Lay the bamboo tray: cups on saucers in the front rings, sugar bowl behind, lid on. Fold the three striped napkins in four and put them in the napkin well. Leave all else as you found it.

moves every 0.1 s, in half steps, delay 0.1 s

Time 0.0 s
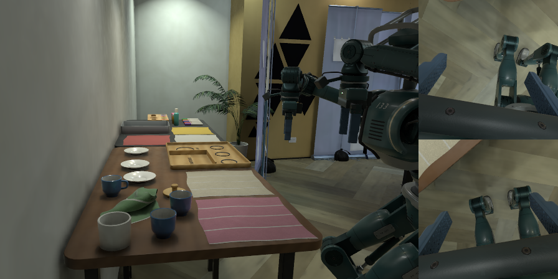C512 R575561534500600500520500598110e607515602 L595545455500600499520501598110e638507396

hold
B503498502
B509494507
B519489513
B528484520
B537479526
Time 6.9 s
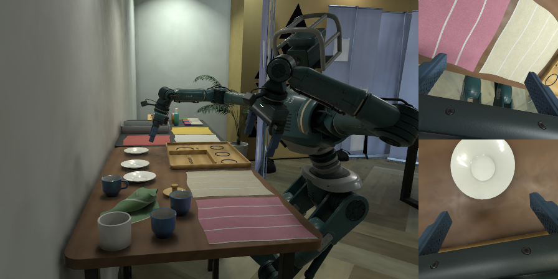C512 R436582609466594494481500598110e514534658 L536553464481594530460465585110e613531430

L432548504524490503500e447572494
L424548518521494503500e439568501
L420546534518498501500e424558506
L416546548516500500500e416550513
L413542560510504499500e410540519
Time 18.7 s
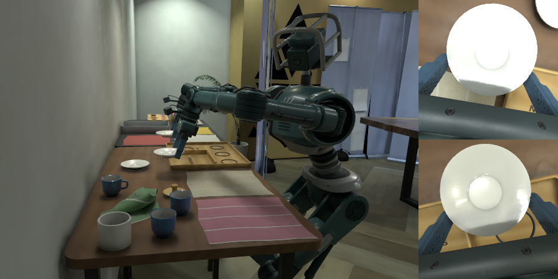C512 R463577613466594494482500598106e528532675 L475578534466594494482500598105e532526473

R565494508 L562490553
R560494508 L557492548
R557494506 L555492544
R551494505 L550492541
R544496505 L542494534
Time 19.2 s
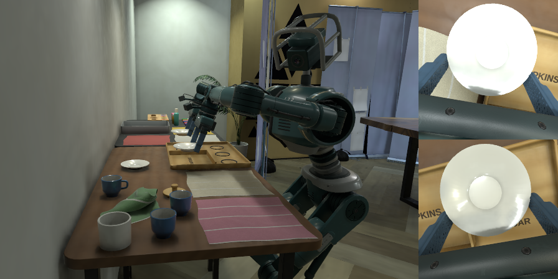C512 R479575615466594494482500598106e538533683 L491576548466594494482500598105e530523479

R533498503 L533496527
R524498503 L524496519
R512498503 L513498510
hold
hold
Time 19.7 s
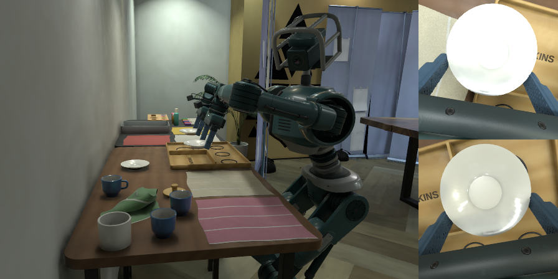C512 R488575617466594494482500598106e542534686 L499575554466594494482500598105e529521483

B499500500
B492497500
L500498500 B479490501
B466483501
B456478502
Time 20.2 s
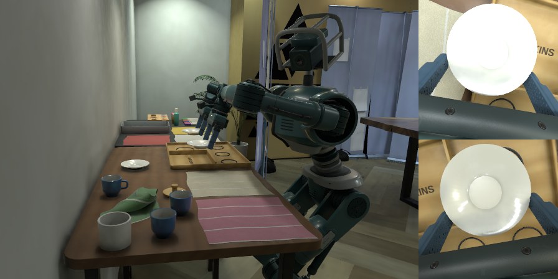C512 R492575620467594494482500598106e545534688 L504575557467594494482500598105e532521485

B449475502
B449475502
B453477502
B464482502
B477488501
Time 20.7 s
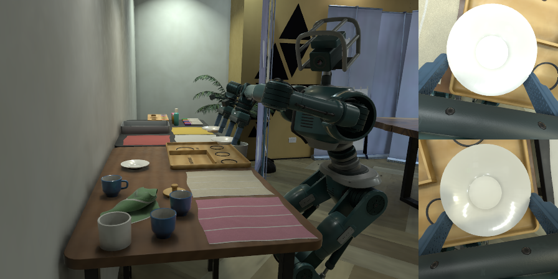C512 R515575636466594493482500598106e567534704 L527574574466594493481500598105e556521502

B490495500
hold
hold
hold
hold
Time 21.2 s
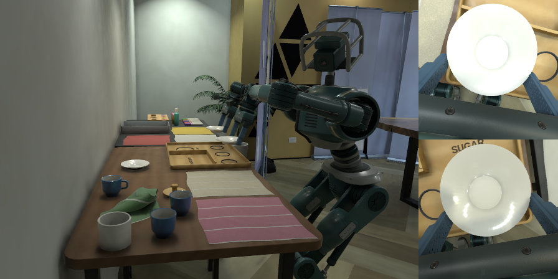C512 R518575639467594494481500598106e573534708 L531575576466594494481500598105e561521506

hold
R500508500 L500508500
R500518500 L502518501
R502528501 L501528503
R502534501 L501534503
R500538500 L501538503
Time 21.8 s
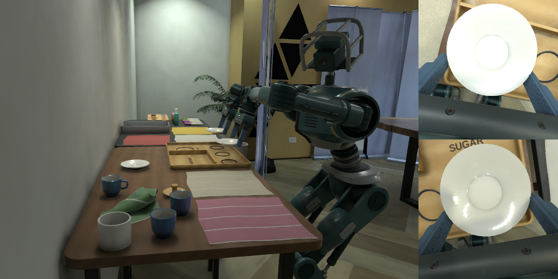C512 R519578639467594494482500598106e573535709 L531578577466594493481500598105e561523506

R500540500 L500538500
R502538501 L500538500
R502534501 L501534503
R502530501 L501532503
R500524500 L500526500500502500500
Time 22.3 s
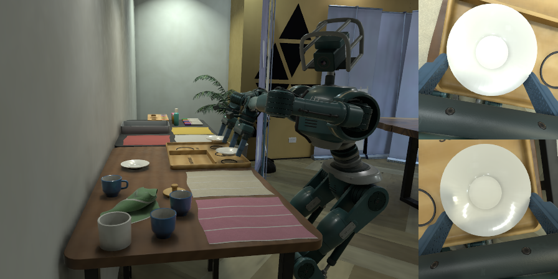C512 R519588639467594494481500598106e573537709 L531588577467594494481500598105e560528507

R500518500 L500516500
R500514500 L501512498
R500508500 L500510500
R500506500 L500508500
hold
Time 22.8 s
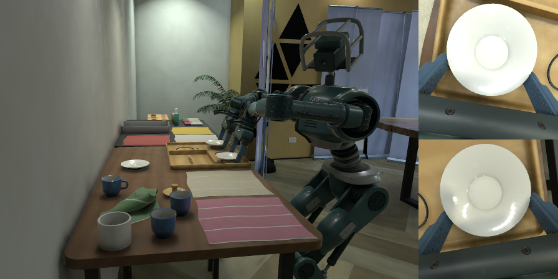C512 R519593639467594493481500598106e573539709 L531593577467594494482500598105e559531507

hold
hold
R500500500
R500502500
R499504502
R500504500
